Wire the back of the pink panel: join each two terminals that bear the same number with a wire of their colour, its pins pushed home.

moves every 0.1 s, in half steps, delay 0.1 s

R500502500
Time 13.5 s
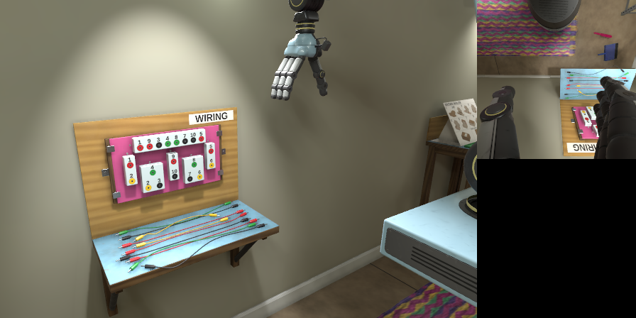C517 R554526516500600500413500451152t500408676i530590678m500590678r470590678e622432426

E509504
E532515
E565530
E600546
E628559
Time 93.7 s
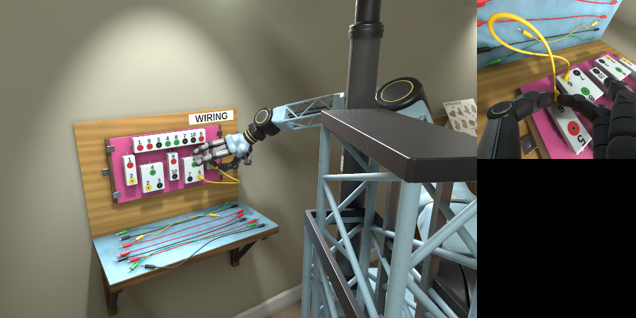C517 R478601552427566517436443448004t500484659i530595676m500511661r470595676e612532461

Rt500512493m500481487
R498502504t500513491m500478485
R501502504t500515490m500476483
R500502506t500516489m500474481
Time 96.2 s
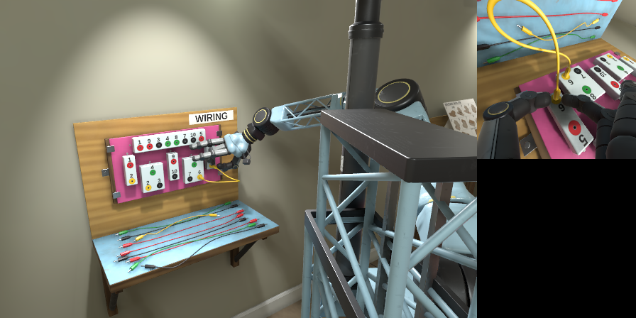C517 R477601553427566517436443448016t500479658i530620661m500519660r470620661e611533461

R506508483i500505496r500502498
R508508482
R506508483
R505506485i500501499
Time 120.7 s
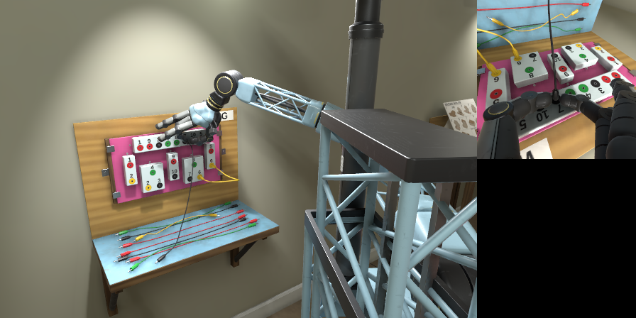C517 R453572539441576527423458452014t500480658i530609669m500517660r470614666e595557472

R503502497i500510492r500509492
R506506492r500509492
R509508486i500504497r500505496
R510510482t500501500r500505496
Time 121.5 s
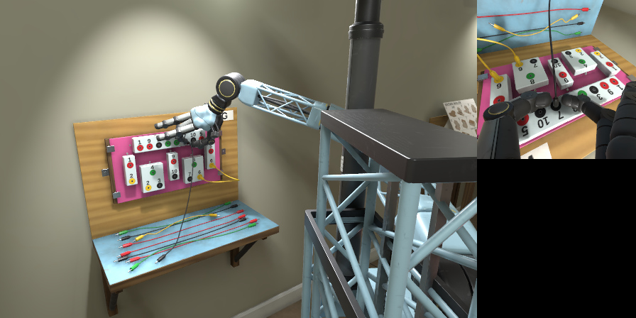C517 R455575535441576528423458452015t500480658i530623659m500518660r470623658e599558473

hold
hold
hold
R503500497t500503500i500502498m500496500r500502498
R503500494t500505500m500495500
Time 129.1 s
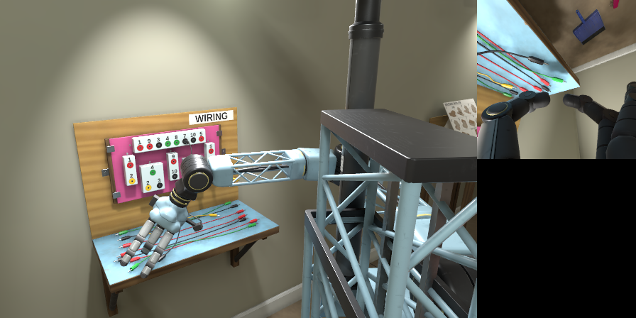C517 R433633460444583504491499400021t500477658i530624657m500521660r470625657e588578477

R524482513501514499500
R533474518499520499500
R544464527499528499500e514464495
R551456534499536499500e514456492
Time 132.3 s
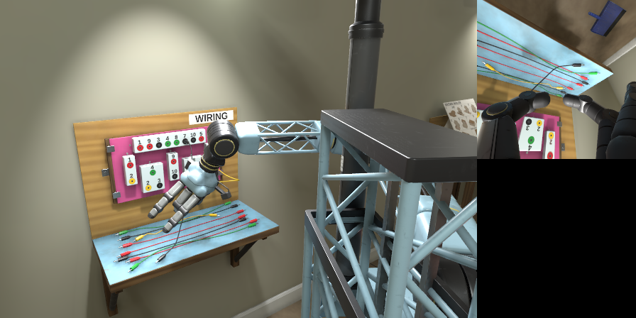C517 R459613479455586524451499413021t500477658i530624657m500521660r470625657e607561473

R468534481500460503500e467554515
R471532484500460503500e466554513
R472530485500460503500e464552512
R474530486500460503500e460550510
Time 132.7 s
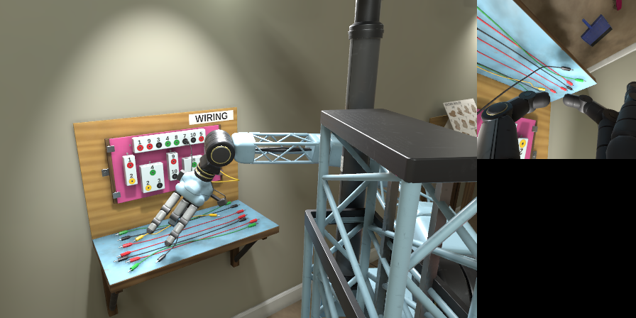C517 R452620475449585511477499403021t500477658i530624657m500521660r470625657e604572475

R475528485499460501500e459548509
R478526488499460501500e457548507
R479522489500460503500e456546506
R482520490500460503500e457546504
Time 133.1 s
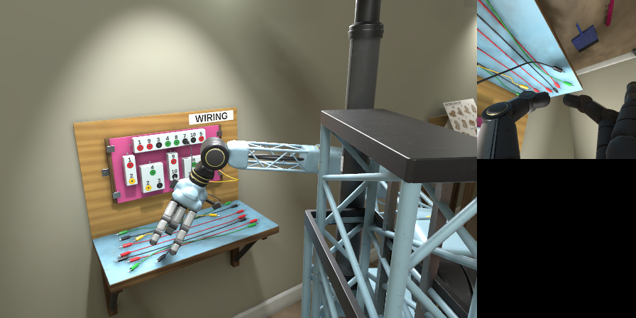C517 R446626472447585495506498400021t500477658i530624657m500521660r470625657e599582477

R485518492500460503500e456542503
R485516495500460503500e449538504
R486514497501460501500e446534501
R490514498501462501500e445530500
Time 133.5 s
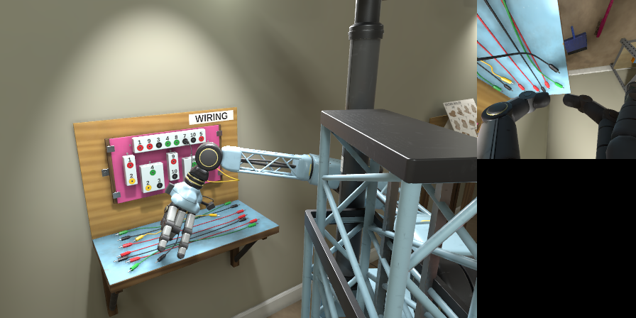C517 R442629470449584480534498406021t500477658i530624657m500521660r470625657e593590478

R492514500501462501500e442526497
R493510501499460501500e439522497
R493506501499460501500e438512495
R497510506500460500500
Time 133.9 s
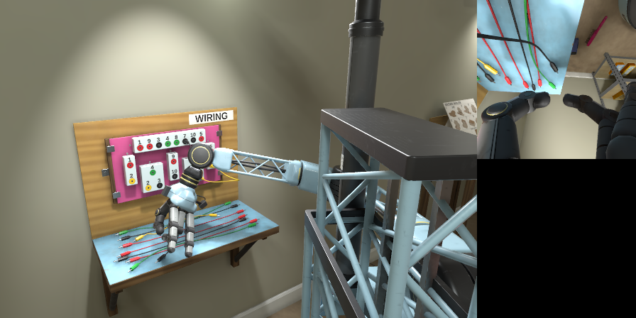C517 R440631469456584467559499419021t500477658i530624657m500521660r470625657e585596478

R497500508501462501500
R500504506501464501500e439510491
R500506508500468503500
R500502506500474500500
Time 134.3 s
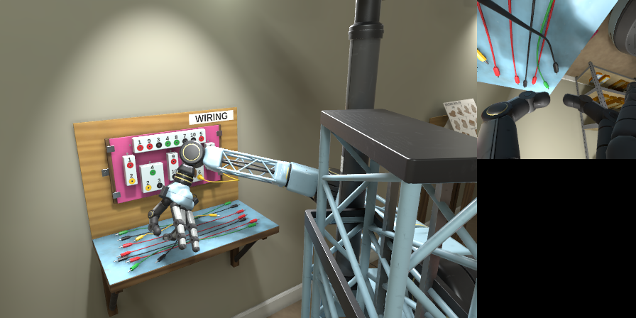C517 R439632471466583456579500438021t500477658i530624657m500521660r470625657e576598477

R501502504500482500500
R501500501500490500500
hold
hold
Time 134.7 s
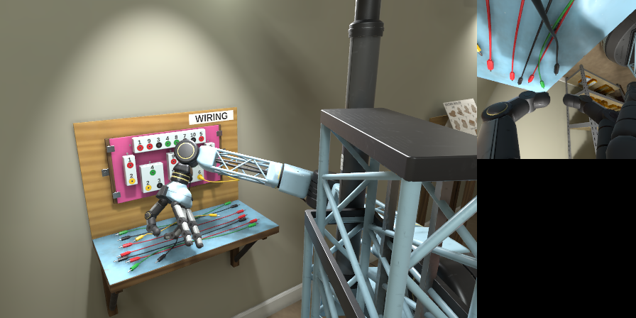C517 R439633472472583451587500450021t500477658i530624657m500521660r470625657e570598476

hold
R501510499506500497500
R500522497511502495500
R499542493519504491500
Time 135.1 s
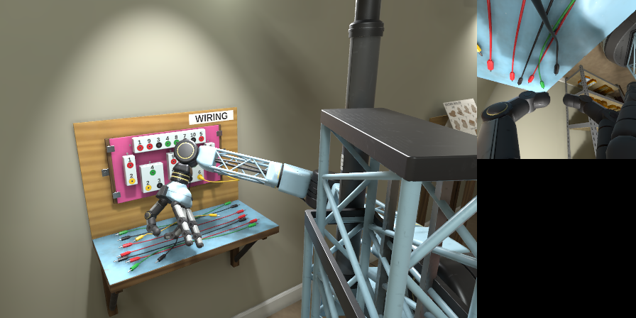C517 R439633472473583452587500450021t500477658i530624657m500521660r470625657e570598476

R497554491523504487500e473490498
R497560491523504487500
R496554493517504489500
R500540497511502495500
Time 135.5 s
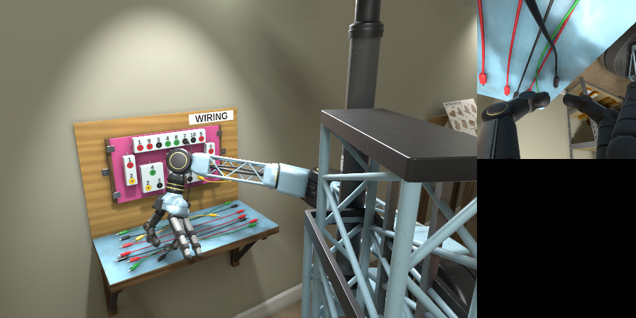C517 R439644471479591465586500448021t500477658i530624657m500521660r470625657e568596475

R501530499506502497500
R503518500
R501512499
hold
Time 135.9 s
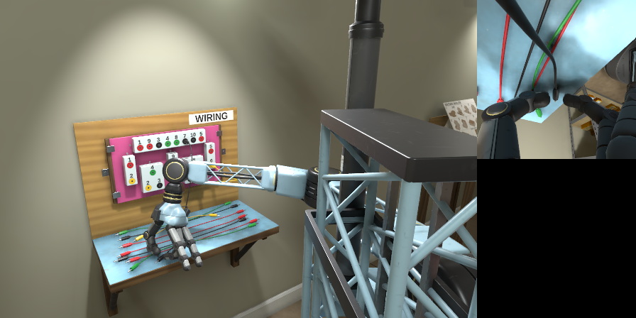C517 R439650470481593470585500447021t500477658i530624657m500521660r470625657e568595475

hold
hold
Rt500501500m500498500
Rt500505500m500495500
hold
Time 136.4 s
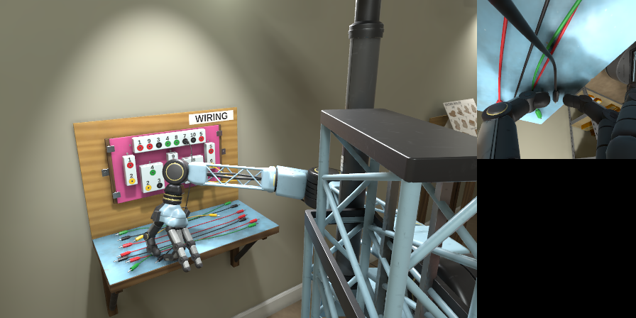C517 R438651470481593470585500447019t500477658i530624657m500520660r470625657e568596475

Rm500495500
Rt500504500m500495500
Rm500495500
Rt500504499m500495500
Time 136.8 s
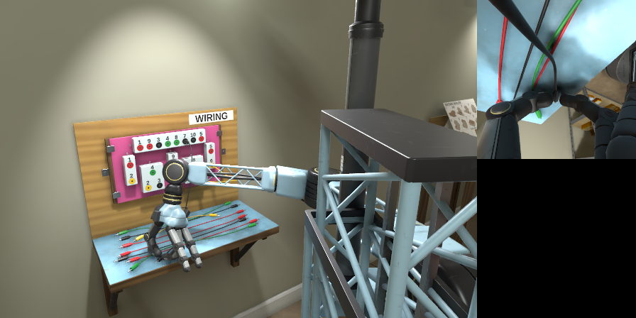C517 R438651470481593470585500447008t500482658i530624657m500514660r470625657e568596475

Rt500504499m500495500
Rt500504500m500495500
Rt500504497i500498502m500491495r500497503
Rt500510493i500493505m500482488r500493506
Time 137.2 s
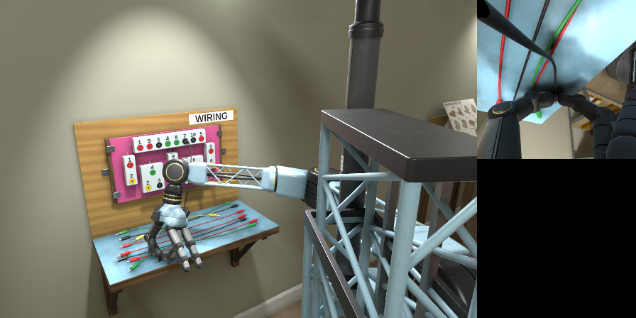C517 R438651470481593470585500447004t500484659i530624657m500512662r470625657e568596475

Rt500515489i500493506m500475481r500493506
Ri500492506m500476482r500492506
Rt500517489i500492506m500474482r500492506
Ri500492506r500492506
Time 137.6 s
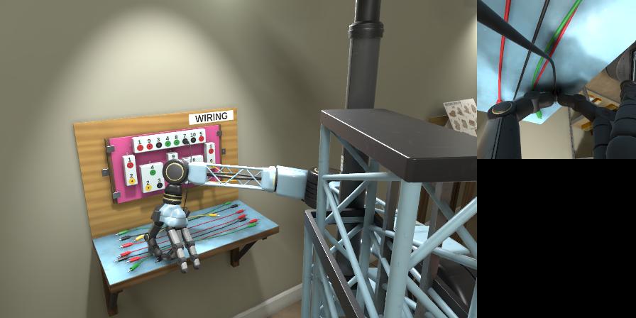C517 R438651470481593470585500447004t500484659i530616664m500512661r470616664e568596475

Ri500492505r500492505
Ri500492505r500492505
R501498499i500492505r500492505
R501496499i500492505r500492505e480504499
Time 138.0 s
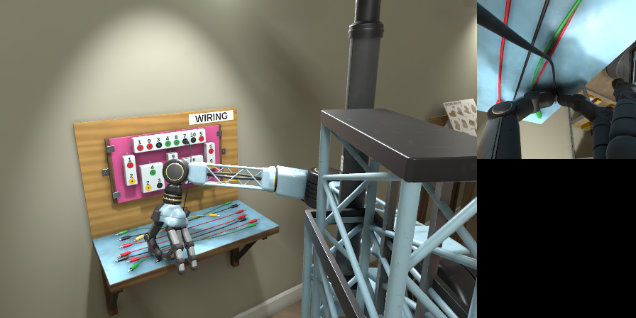C517 R438651470481593470585500447004t500484659i530606671m500511661r470606670e568596475

R503486500i500493504r500493504e480498497
R504478504e483494497
R507466507e484482498
R508462509e482484498
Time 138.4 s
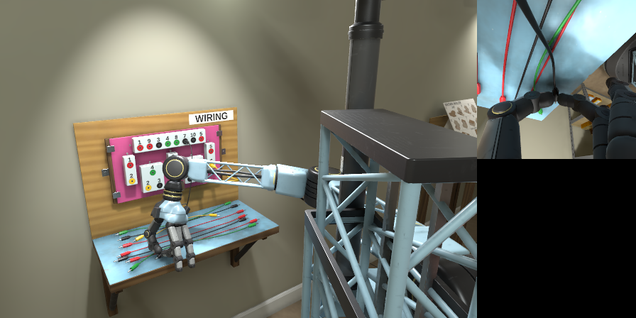C517 R439647471481593470585500447004t500484659i530599675m500511661r470599675e568595475

R507466507i500499500r500498501
R505476506
hold
Ri500497501
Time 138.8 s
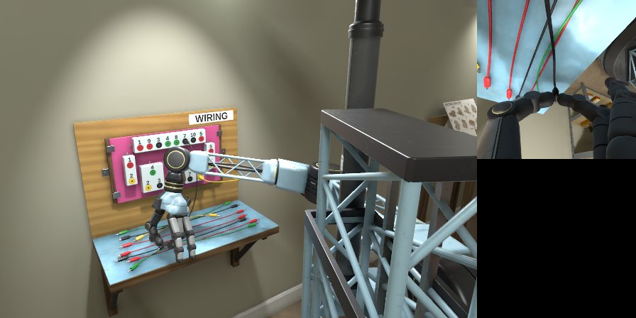C517 R440641472481593470585500447004t500484659i530597675m500511661r470598676e568592475

R501500499
hold
R503500500
R507502504 B500500502
R508500509 B500500506
R510500510500502500500 B500500511
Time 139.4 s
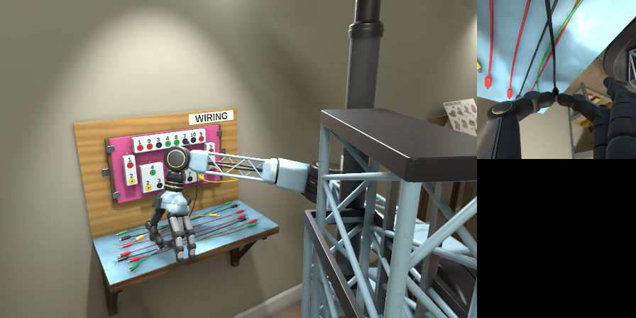C517 R440641473481593470585500447004t500484659i530595676m500511661r470597676e569591476

R512500510 B500500515
R516502515500504500500 B500500518
R523500523500506500500 B500500520
R528500529500506500500 B500500521
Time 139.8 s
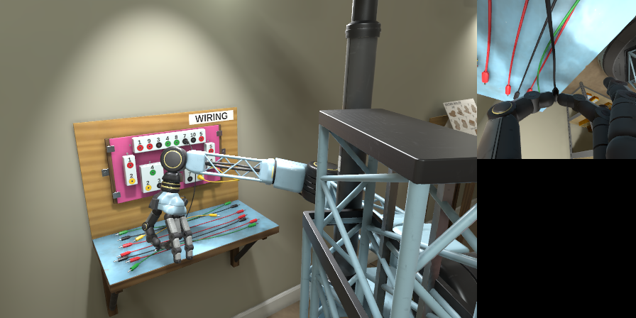C517 R438641470482593469586500449004t500484659i530595676m500511661r470597676e566591476

R531500534500506500500 B500500522
R532502536500508500500 B500500522
R533502538500508500500e515508503 B500500521
R534500537500508500500e515510503 B500500519
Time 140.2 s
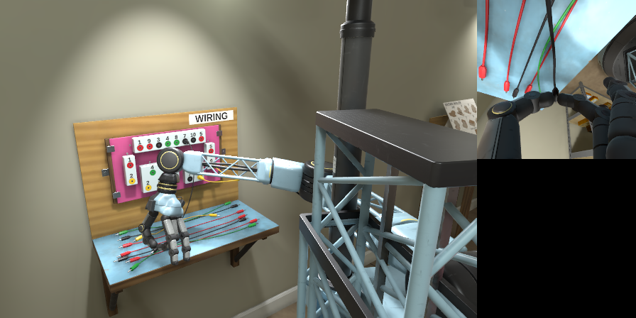C517 R436641468482593469587500450004t500484659i530595676m500511661r470597676e564590476

R532500536500508500500e515506506 B500500516
R531498532500506500500 B500500513
R527502528500506500500 B500500508
R523502526
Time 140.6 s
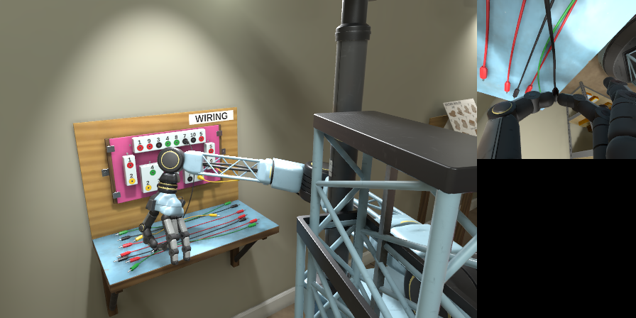C517 R437641468482593469586500449004t500484659i530595676m500511661r470597676e565592477

R521502520500504500500
R516502516500504500500
R511500509
R505500504
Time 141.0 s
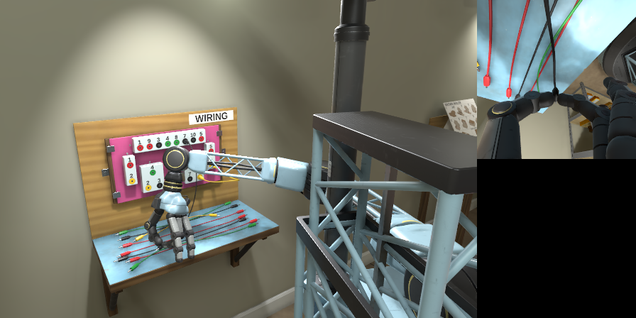C517 R440641472481593470585500447004t500484659i530595676m500511661r470597676e568591478

R504500502
hold
hold
hold
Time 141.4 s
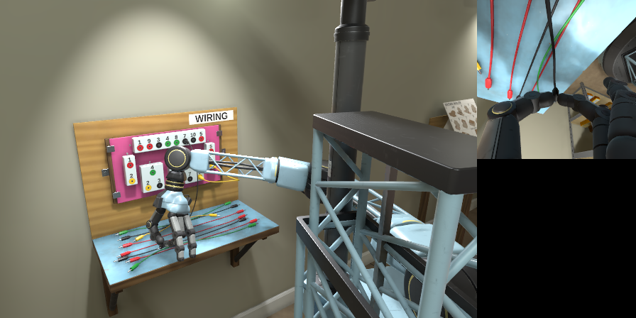C517 R440641473481593470585500447004t500484659i530595676m500511661r470597676e569591478

R503500498500504500500
R505498497503508501500
R508496497506514501500
R512494499507520503500
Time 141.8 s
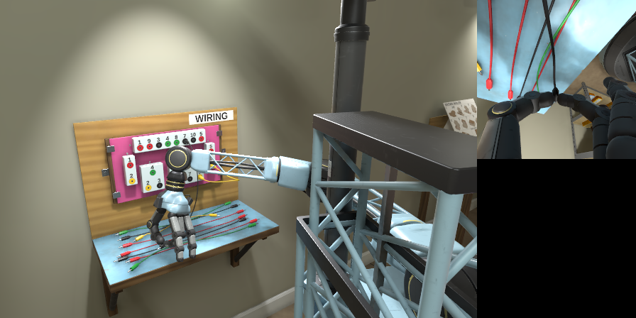C517 R441640473480594471583501444004t500484659i530595676m500511661r470597676e570591478

R517490500509526503500
R522486500509532503500e531478503
R526482502511536502500e528476502
R528482505511538502500
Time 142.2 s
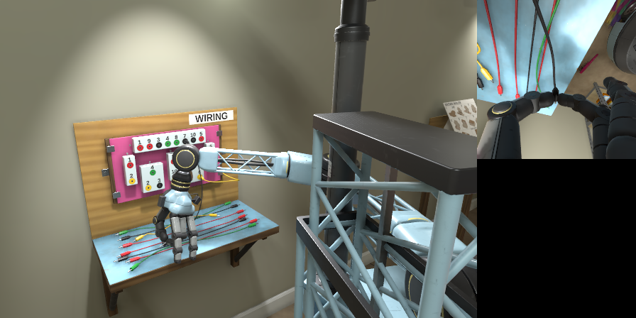C517 R444638473474595482570506429004t500484659i530595676m500511661r470597676e578586479

R533478509512538504500
R538476510512538504500
R542474515512538504500e531456496
R542472515511538502500e527456493
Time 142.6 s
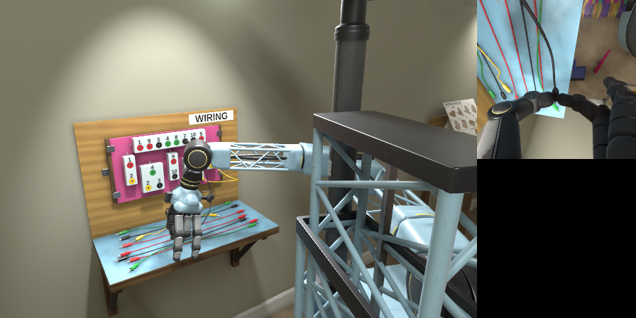C517 R450634475469595499548514413004t500484659i530595676m500511661r470597676e588579479

R544472518511538502500e526454492
R546470522511538502500e522448490
R546470524513536501500e518452490
R544470525513536501500e512452489
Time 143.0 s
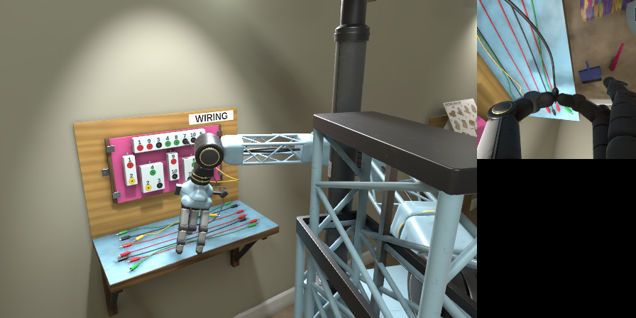C517 R459627480469594515523522405004t500484659i530595676m500511661r470597676e597569478

R542472529513538501500e509454489
R540472530512538504500e501454487
R535476534512538504500e494456487
R532476536511538502500e486458487
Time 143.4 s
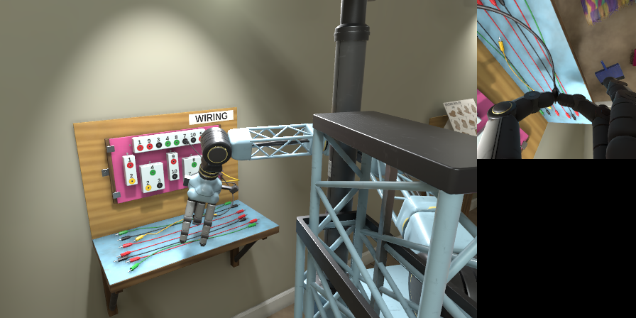C517 R467621486473591531497531405004t500484659i530595676m500511661r470597676e602560475

R526476538513538501500e475460488
R523478540513538501500e469464490
R516478545514538503500e460466491
R510482546514540503500e451472492
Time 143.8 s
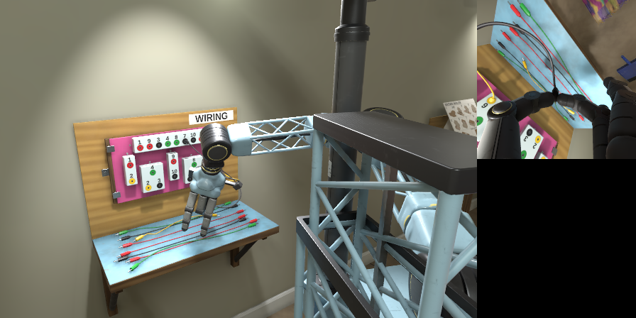C517 R472616494482588544471539412004t500484659i530595676m500511661r470597676e603553473

R505484550514540503500e442476494
R499486552511538502500e435480494
R491488557511538502500e426486495
R486490561514538503500e419494495
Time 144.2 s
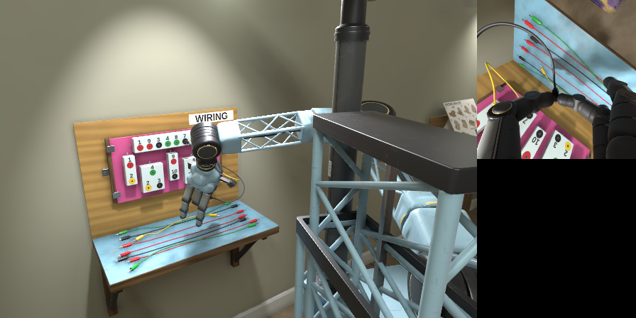C517 R473613505495584555448545427004t500484659i530595676m500511661r470597676e596548471

R479494561514536503500e413502497
R474494561511532502500e413508497
R469496560508524502500e415510496
R470500559507518500500e422516496
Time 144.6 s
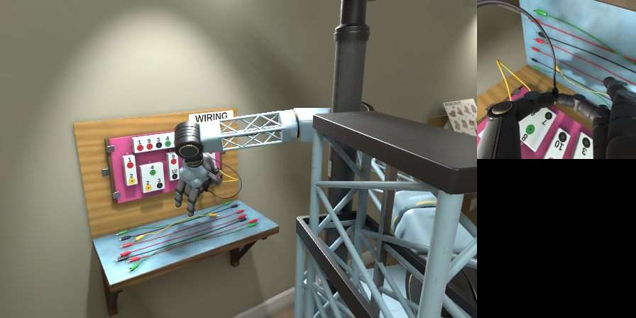C517 R468611518508579561432549446004t500484659i530595676m500511661r470597676e582547470

R474500550506510501500e434516497
R477502538e450516498
R485500525503500501500e462512497
R491502516
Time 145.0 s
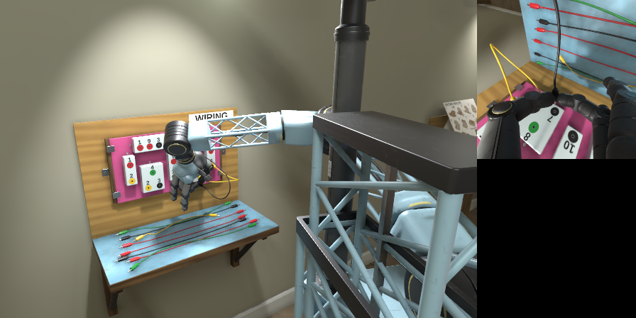C517 R463611528512577562428550452004t500484659i530595676m500511661r470597676e572550470

hold
hold
hold
hold
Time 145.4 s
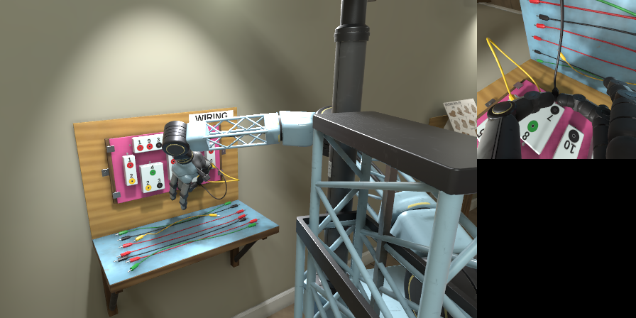C517 R462611529512577563428551452004t500484659i530595676m500511661r470597676e571550470

hold
hold
R496498505497502499500
R489496512496502498500
R482496520492502496500
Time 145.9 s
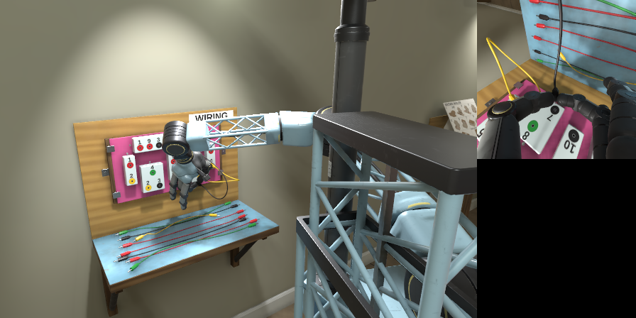C517 R462611529512577562428550452004t500484659i530595676m500511661r470597676e570550470

R481494522492502496500
R483494521492504496500
R487496516495502496500
R491502516
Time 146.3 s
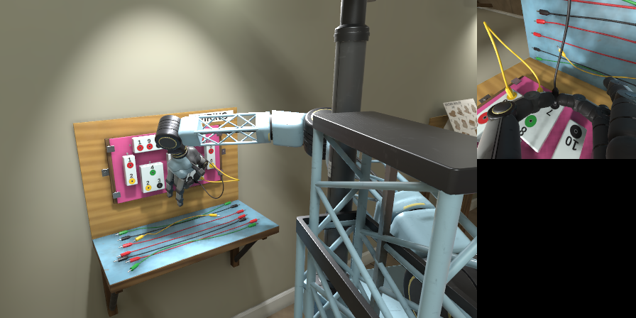C517 R458609534516580558429550451004t500484659i530595676m500511661r470597676e562552469

R497506517e470518499
R497508514
R498508511
R498504508
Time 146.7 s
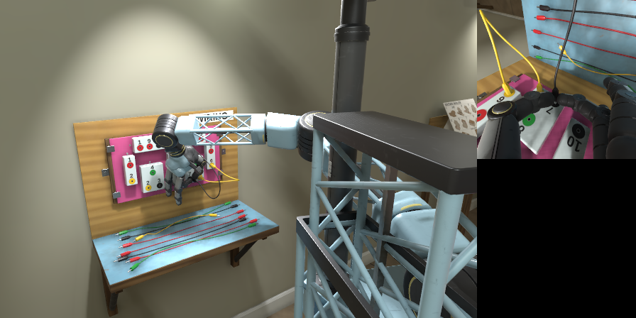C517 R456610537517581557429550450004t500484659i530595676m500511661r470597676e559554469

R499504506
hold
hold
hold
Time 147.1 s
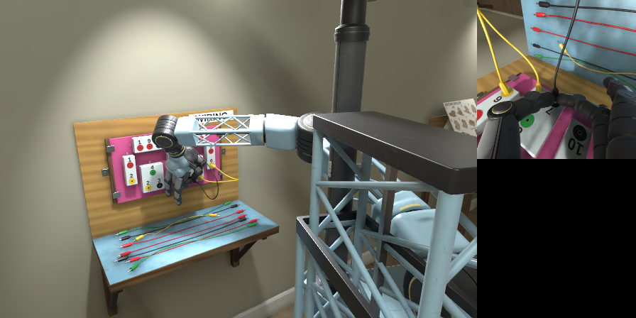C517 R456611538517580557429550450004t500484659i530595676m500511661r470596676e558554469

R499500503
hold
R498502504
hold
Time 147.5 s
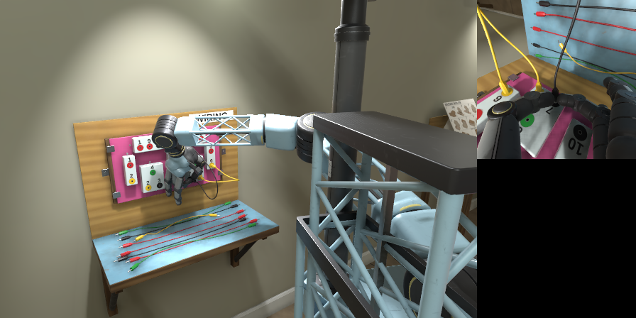C517 R456611539517580557429550450004t500484659i530595676m500511661r470596676e558554468

R498500504
R498500504
R496500505
R496500505t500518487m500475483r500501499
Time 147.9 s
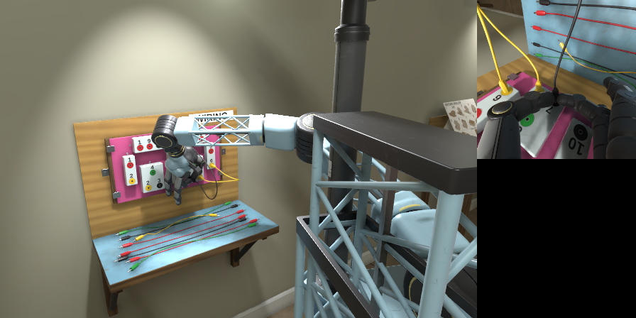C517 R455611539517580557430550450004t500484659i530595676m500511661r470595677e558555468

R496500505
R496500505
Rr500502499
hold
